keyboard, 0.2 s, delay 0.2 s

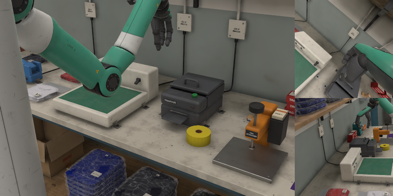R 46 425 1408, -1 100 0, 36 0 93, 42, tips 21 27 153, 30 89 155, 6 89 155. Camera 729, -1 43 90, 100 2 0

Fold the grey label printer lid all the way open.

> d36 f20 s15 k1 e4 x11 thumb 1 9 -2 index 0 -6 -1 middle 0 -2 -1
